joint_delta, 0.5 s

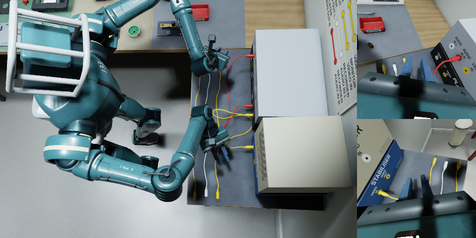R joints 94 16 -116 93 -121 103 139, 520 -180 89, 38 -66 -65, -87 -49 0, 23. L joints 103 30 -118 103 60 -101 -45, 518 257 138, 37 67 -64, 88 -48 1, 22. Torso joints 414. Base. Camera 482 -385 1239, -11 30 -95, 99 4 -10

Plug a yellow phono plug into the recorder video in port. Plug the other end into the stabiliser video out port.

R449539504372590550602500 L380420511302589448652500 B500500500
